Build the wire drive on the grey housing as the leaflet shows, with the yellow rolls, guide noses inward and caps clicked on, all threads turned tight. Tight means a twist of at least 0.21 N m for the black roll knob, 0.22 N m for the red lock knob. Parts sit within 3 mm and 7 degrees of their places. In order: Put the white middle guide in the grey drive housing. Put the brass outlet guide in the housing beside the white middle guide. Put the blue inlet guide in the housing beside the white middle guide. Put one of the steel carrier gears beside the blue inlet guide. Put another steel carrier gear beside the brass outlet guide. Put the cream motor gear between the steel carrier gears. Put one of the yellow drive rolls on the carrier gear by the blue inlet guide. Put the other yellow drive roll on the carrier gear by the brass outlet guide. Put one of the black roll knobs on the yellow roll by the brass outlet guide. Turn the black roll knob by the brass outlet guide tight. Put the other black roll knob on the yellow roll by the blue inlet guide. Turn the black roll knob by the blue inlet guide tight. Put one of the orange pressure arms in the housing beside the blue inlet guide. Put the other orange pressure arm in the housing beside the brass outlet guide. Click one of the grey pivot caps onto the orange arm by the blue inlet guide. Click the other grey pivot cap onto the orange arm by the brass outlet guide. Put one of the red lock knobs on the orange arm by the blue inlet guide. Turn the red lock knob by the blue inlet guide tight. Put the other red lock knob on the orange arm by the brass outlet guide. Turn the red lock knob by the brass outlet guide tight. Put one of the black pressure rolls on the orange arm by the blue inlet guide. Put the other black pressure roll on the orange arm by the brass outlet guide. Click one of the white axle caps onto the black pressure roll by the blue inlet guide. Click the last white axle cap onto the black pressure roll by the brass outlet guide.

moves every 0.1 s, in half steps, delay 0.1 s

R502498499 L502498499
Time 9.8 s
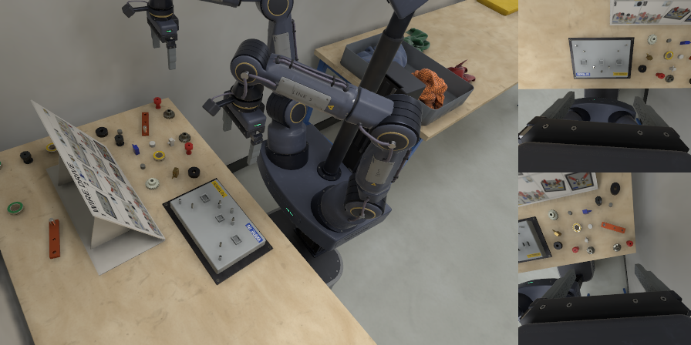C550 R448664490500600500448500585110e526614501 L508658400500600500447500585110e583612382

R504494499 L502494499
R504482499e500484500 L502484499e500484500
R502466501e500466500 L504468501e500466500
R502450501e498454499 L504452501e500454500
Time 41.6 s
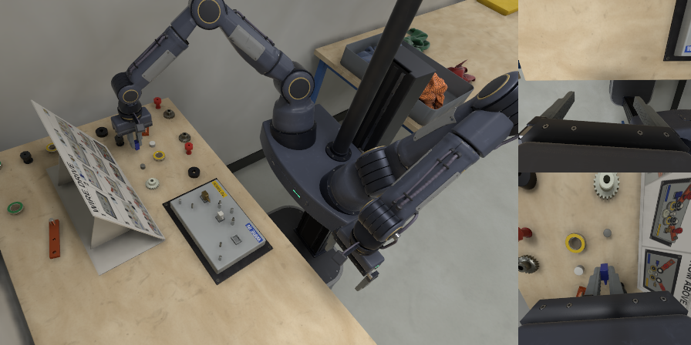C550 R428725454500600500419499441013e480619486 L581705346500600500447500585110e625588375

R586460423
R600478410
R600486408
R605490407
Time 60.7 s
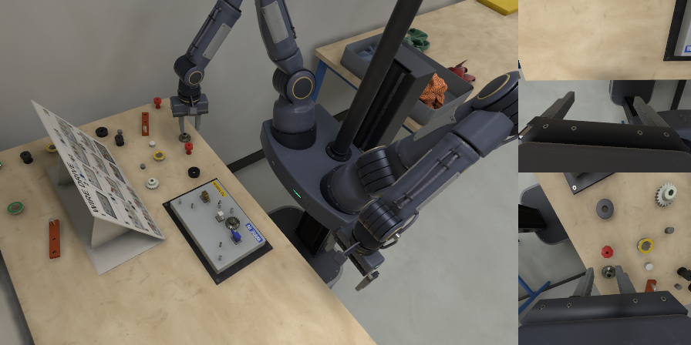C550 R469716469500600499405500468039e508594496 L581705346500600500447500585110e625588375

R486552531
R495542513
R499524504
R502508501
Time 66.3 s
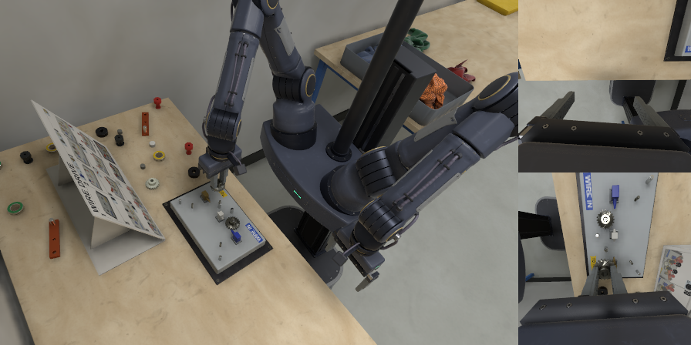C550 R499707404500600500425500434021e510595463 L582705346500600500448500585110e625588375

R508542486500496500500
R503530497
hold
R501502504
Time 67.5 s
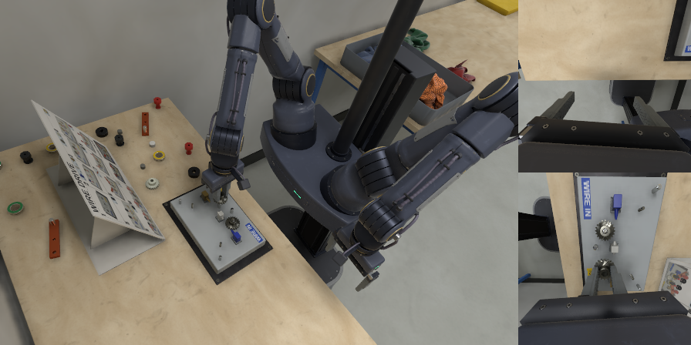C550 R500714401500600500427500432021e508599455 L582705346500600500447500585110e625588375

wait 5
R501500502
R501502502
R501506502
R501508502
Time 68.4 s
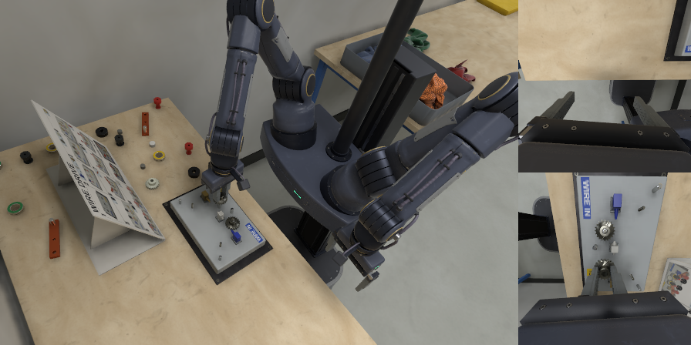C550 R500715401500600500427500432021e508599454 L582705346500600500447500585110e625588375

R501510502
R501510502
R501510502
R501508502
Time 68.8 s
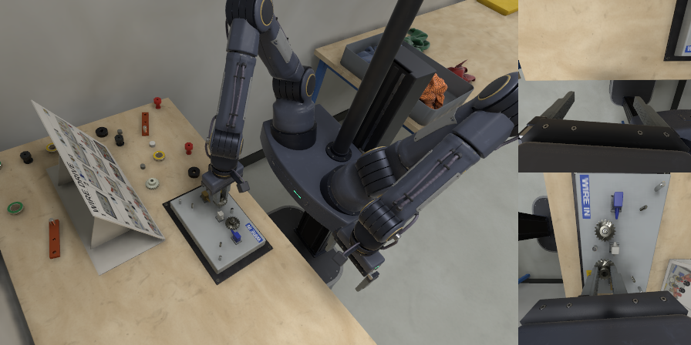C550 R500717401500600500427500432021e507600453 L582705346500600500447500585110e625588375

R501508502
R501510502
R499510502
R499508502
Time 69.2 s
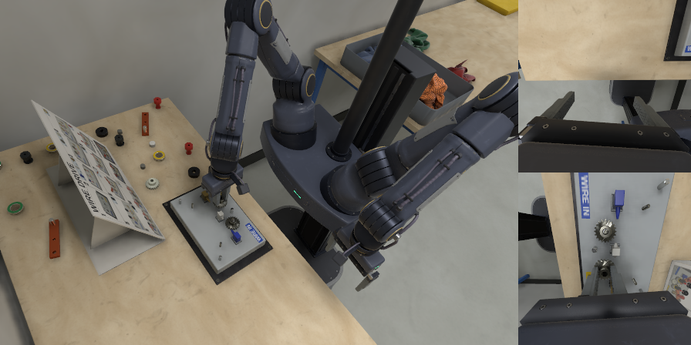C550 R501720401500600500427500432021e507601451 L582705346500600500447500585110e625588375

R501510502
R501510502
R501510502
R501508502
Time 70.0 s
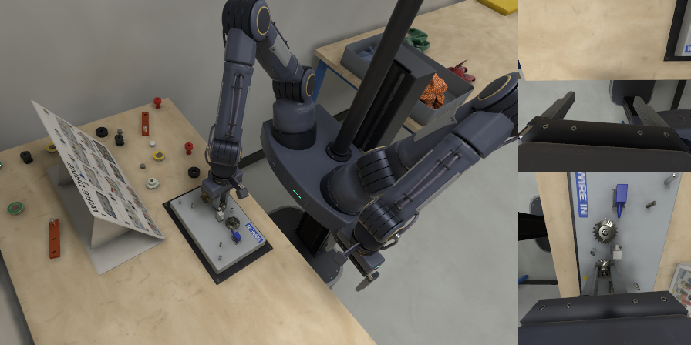C550 R501724401500600500427500432021e506604449 L582705346500600500447500585110e625588375

R499506502
hold
hold
R501500502500500500510
R501500502500500500509
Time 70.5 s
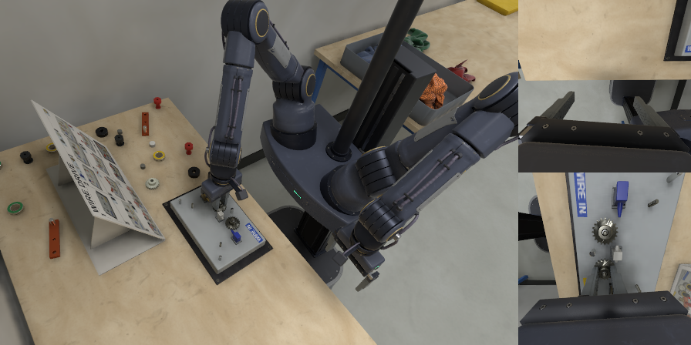C550 R500725401500600500427500432021e505604448 L582705346500600500447500585110e625588375

hold
hold
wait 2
R501496502
R501482502
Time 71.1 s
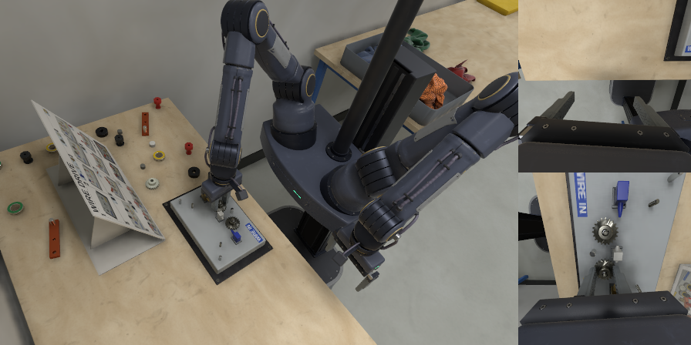C550 R500726401500600500427500432030e505604448 L582705346500600500447500585110e625588375

R499462502
R490438506498502499500
R474426512498502499512
R442444526500504500500
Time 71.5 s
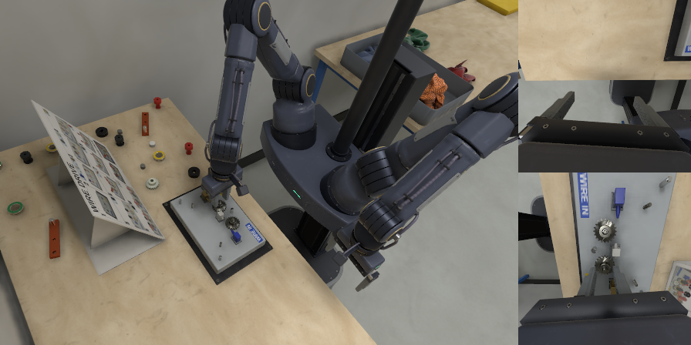C550 R500719401500600500426500432030e506601452 L582705346500600500447500585110e625588375

R411476539500506500500
R388502547500508500500
R377508553500508500500
R374512554500508500500
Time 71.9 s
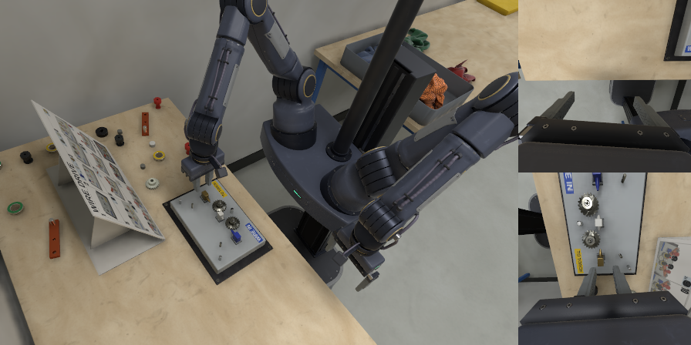C550 R483712408500600499424500435030e502600462 L582705346500600500447500585110e625588375

R376512555500508500500
R383516552499508502500
R388524547499508502500
R421540535
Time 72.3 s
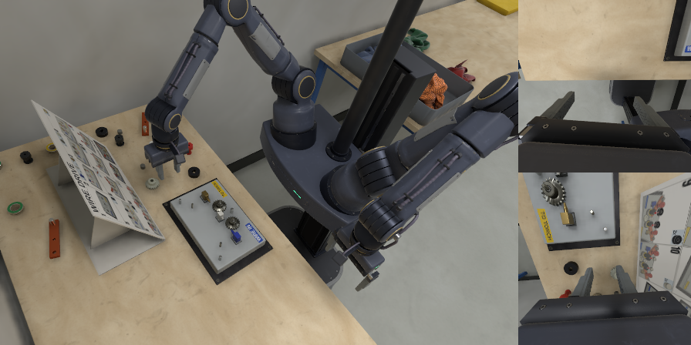C550 R458715418501600499420500440042e493606468 L582705346500600500447500585110e625588375

R451554520502504501500
R481548510
R495532503499500502500
R502514501
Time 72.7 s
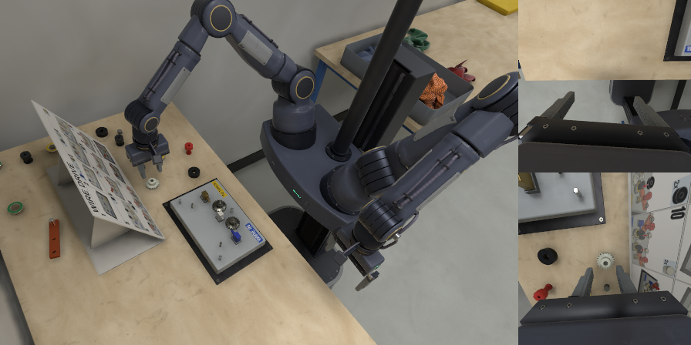C550 R446724424501600500418501442042e485615468 L581705346500600500447500585110e625588375

hold
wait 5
R502498501
hold
hold
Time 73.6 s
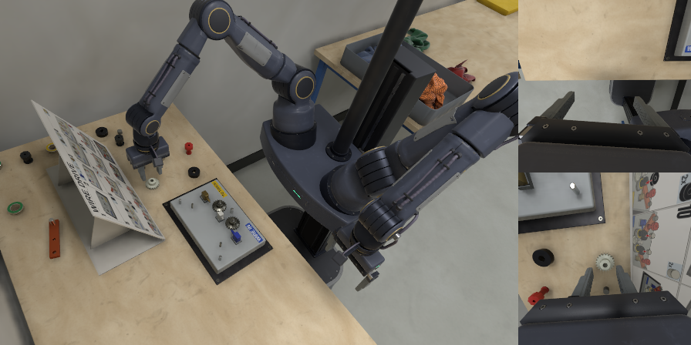C550 R446726423500600500419500442042e485615468 L581705346500600500447500585110e625588375

R502508501
R502518501
R500530500
R500536500
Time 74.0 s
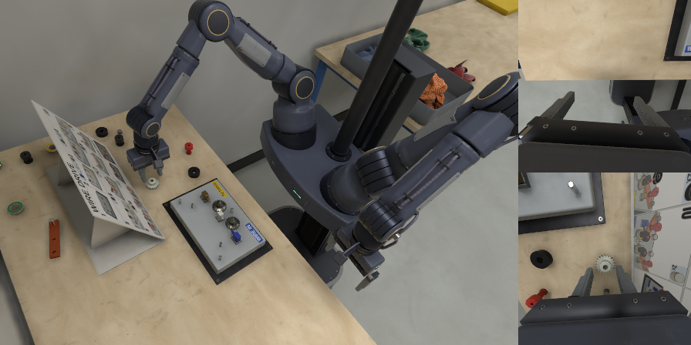C550 R446729423500600500419500442042e484616467 L582705346500600500447500585110e625588375

R500530500
R501520502
hold
hold
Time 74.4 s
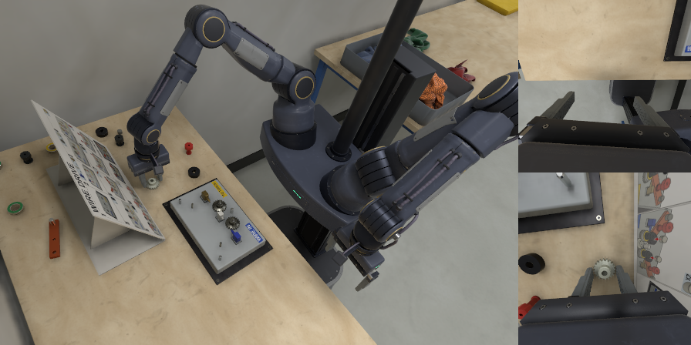C550 R446734423500600500419500442042e482620465 L581705346500600500447500585110e625588375

hold
R502500501500500500460
R502500501500500500460
R502500501500500500460
R500498500500500500465
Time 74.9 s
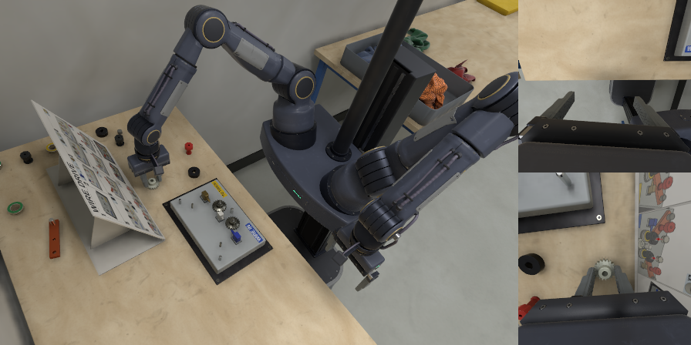C550 R446734423500600500419500442028e482620465 L581705346500600500447500585110e625588375

hold
hold
hold
R501498502
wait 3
R502484501
R504464499
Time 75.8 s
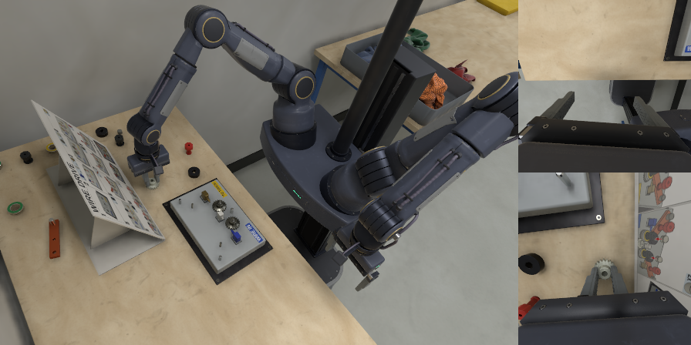C550 R446734423500600500419500442022e482620465 L581705346500600500447500585110e625588375

R520436495
R540420488
R572430471
R599448460
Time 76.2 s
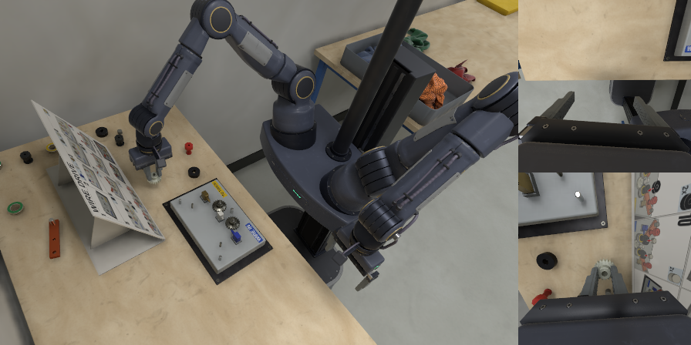C550 R449724422500600500419500442022e487613467 L581705346500600500447500585110e625588375

R617466454502498501500
R622470453
R622472453e555464471
R619472455
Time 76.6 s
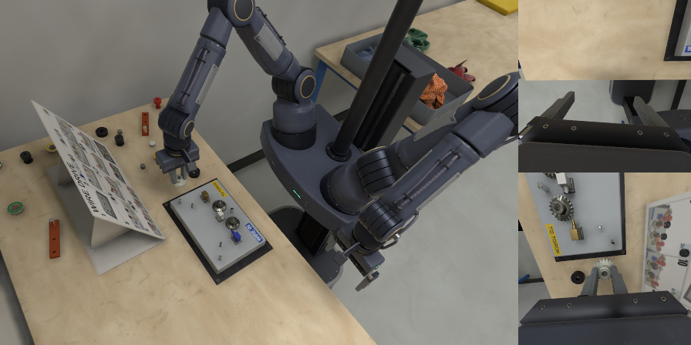C550 R472715412499600500419500441022e498603464 L582705346500600500447500585110e625588375

R619474455501498498500
R619474455
R606484459
R589500467
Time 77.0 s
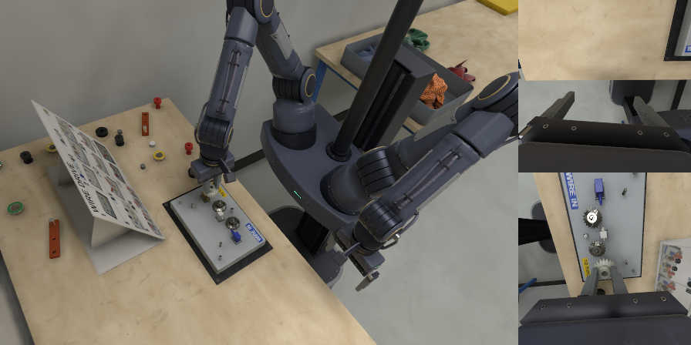C550 R496710402500600501420500441022e509597458 L582705346500600500447500585110e625588375

R561528479
R534548490
R513546497
R504530501
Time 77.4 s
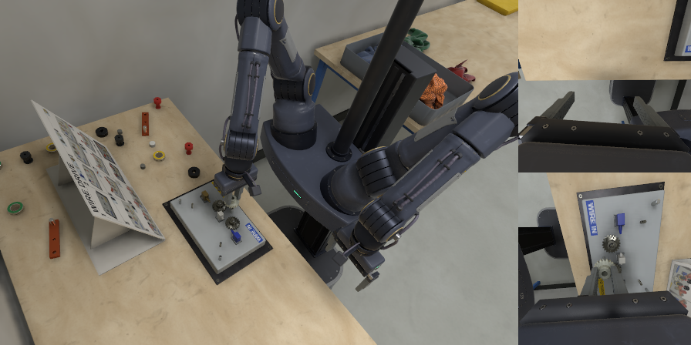C550 R510714397500600501420501441022e513598450 L582705346500600500447500585110e625588375

R501514502
hold
hold
hold
hold
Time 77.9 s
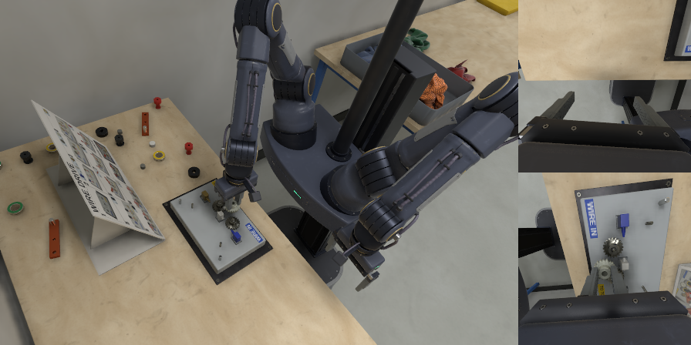C550 R510718397500600501420501441022e512600447 L582705346500600500447500585110e625588375

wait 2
R501500502500498500500
R499504502
R499508502
R499508502499498502500
R501508502
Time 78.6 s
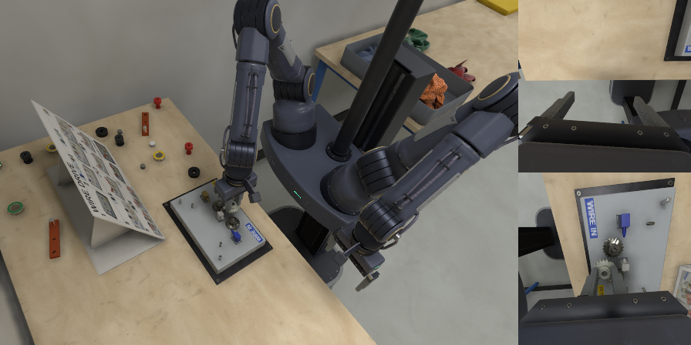C550 R510720397500600501420501440022e512601447 L582705346500600500447500585110e625588375

R501508502
R501510504
R499510504
R499510502
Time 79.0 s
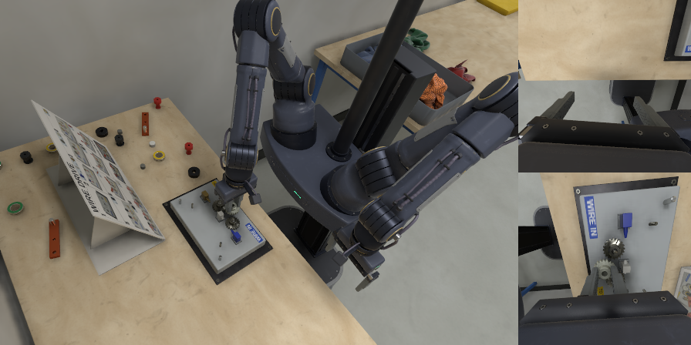C550 R510722397499600501421500439022e512601445 L582705346500600500447500585110e625588375

R499510502
R501510502
R501508502
R501508502
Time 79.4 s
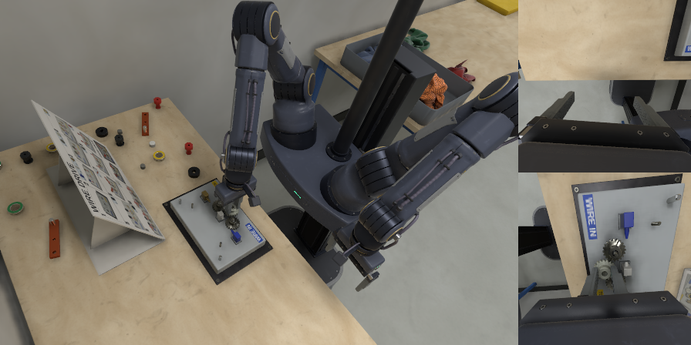C550 R510724397499600501421500439022e511603444 L582705346500600500447500585110e625588375

R499508502
R499506502
hold
hold
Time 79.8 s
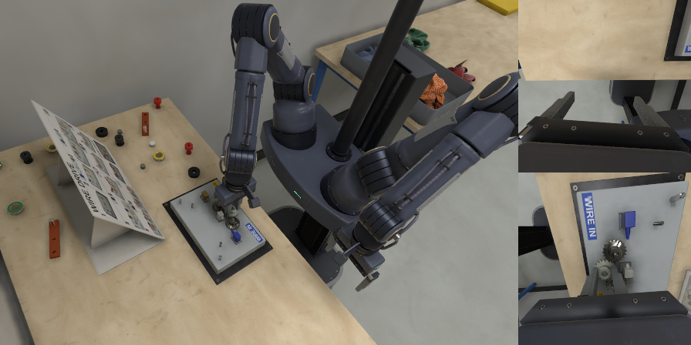C550 R510725397500600501421500439022e511603443 L582705346500600500447500585110e625588375

R501500502498500499510
hold
R501500502500500500500
hold
hold
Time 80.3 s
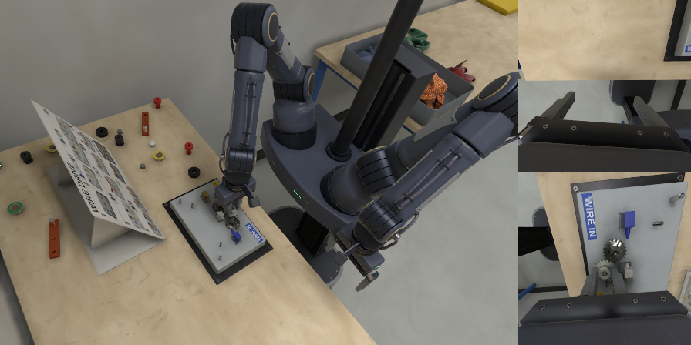C550 R510725397500600500421500439028e511603443 L582705346500600500447500585110e625588375

hold
R499490502
R499474502
R500450508
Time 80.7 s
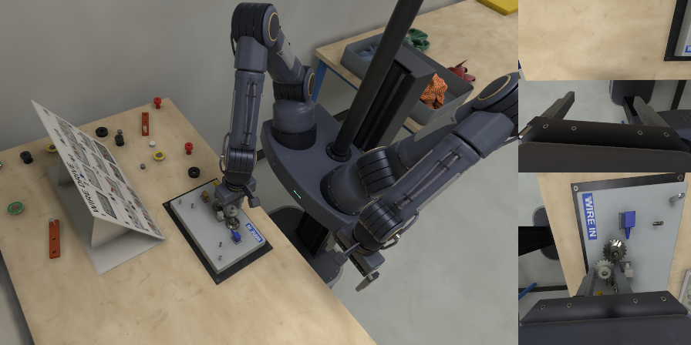C550 R510724397500600501421500439032e511603443 L582705346500600500447500585110e625588375

R497428518500504500500
R491430541500508500525
R480456575500514500500
R472484606500522500500
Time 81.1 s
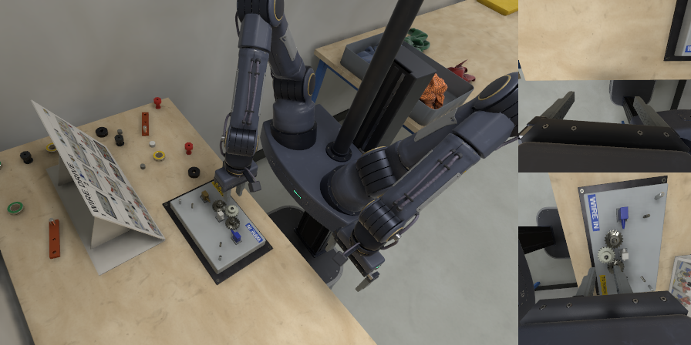C550 R509712402500600500418500442032e513597453 L582705346500600500448500585110e625588375

R466500623500526500500
R466508630500526500500
R465512635500528500500
R467510634500528500500
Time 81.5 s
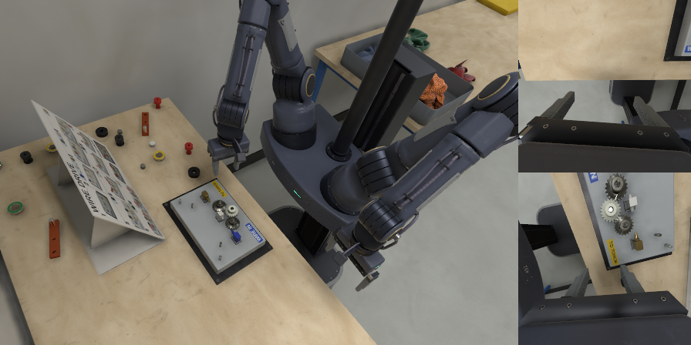C550 R502712427500600500409500458057e514591471 L581705346500600500447500585110e625588375

R468510632500526500500
R467510628500526500500
R468510622500526500500
R471508610500522500500
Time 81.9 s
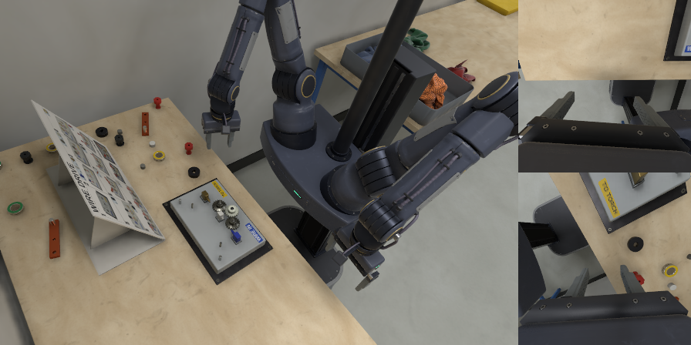C550 R495715454500600499403500476057e516589488 L582705346500600500447500585110e625588375

R477506589502518501500
R482504568502514501500
R488502545502510501500
R493500525
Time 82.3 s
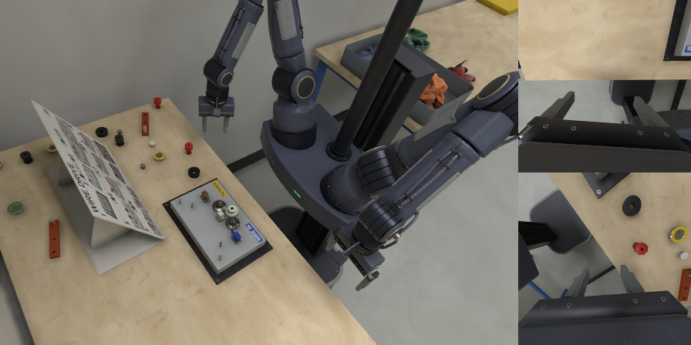C550 R491716471500600499401500488057e519589497 L582705346500600500447500585110e625588375

hold
R499500502
hold
hold
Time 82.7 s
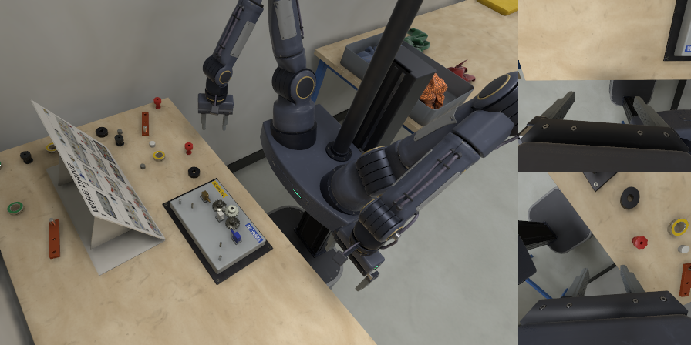C550 R490716472500600500401500489057e520589498 L582705346500600500447500585110e625588375

hold
B500499501
B502493509
B506482523
L499498504 B512469540
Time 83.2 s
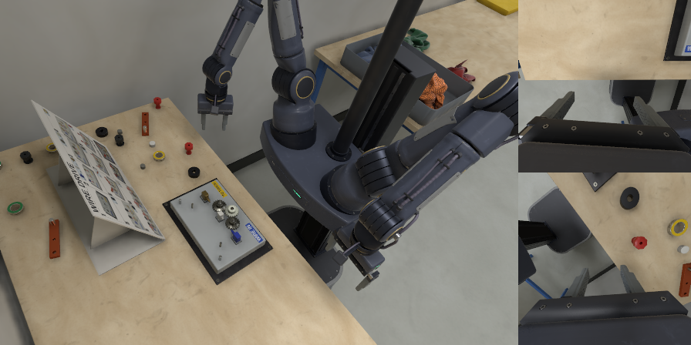C550 R490716472500600500401500488057e518589498 L582705346500600500447500585110e625588376

B516459553
B519451565
B521447571
B522444574
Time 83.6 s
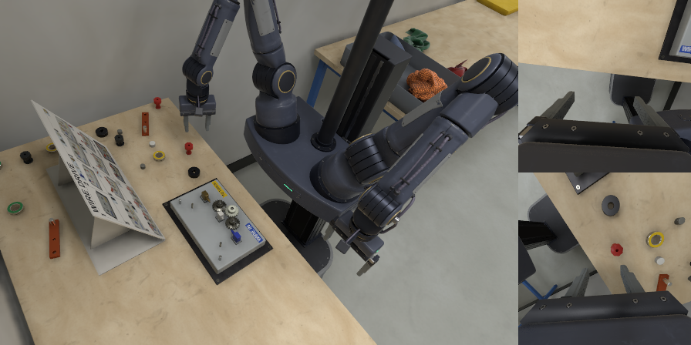C550 R473716468500600500403500475057e499589497 L583704357500600500436500576110e622588392

B521447570
B519452563
B515462550
B510472537
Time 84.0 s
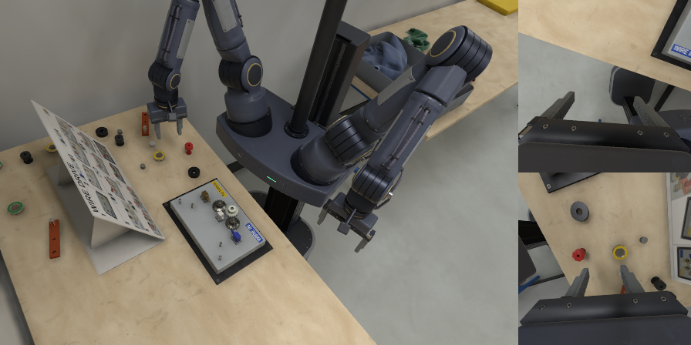C550 R452716458500600500410500456057e472589491 L581704370500600500422500562110e613588412

B505486519
hold
hold
hold
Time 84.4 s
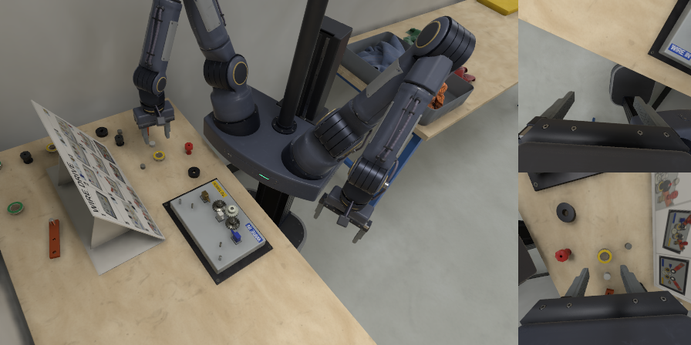C550 R446716453500600500413500450057e463589488 L581704375500600500418500557110e609588419

hold
hold
hold
hold
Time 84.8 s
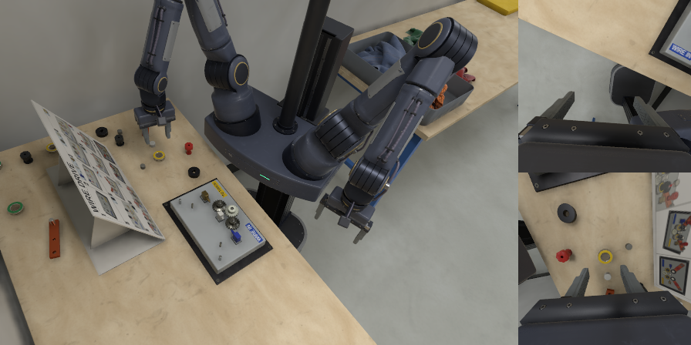C550 R446716453500600500413500450057e463589488 L581704374500600500418500557110e609588419

R501510502
R499522504
R498536506500502500500
R498542506
R499536504
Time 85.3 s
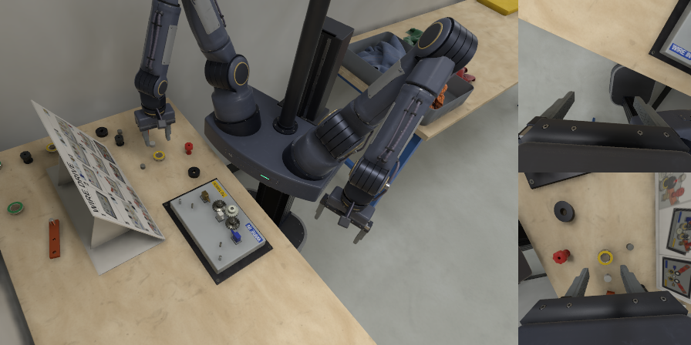C550 R446720454500600500413500450057e460591484 L581704374500600500418500557110e609588419

R499524502
hold
R501502502
hold
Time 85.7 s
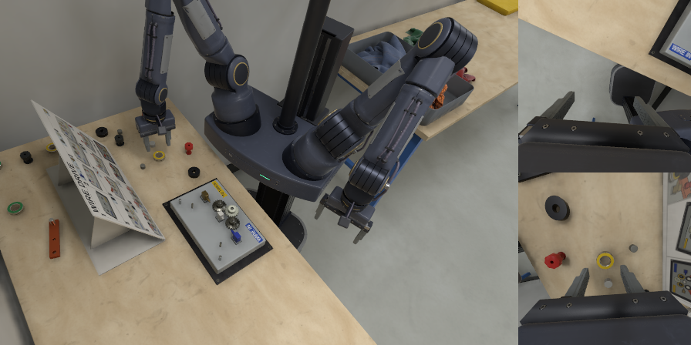C550 R446726454500600500413500451057e456593478 L581705374500600500418500557110e609588419

hold
hold
R501512498
R501526496
R502540494502500501500
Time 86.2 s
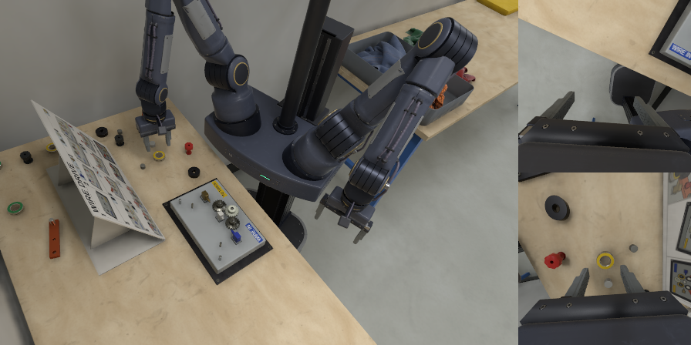C550 R446727454500600500413500451057e456594477 L581704374500600500418500557110e609588419

R502544492
R503538495
R502524501
R501510502
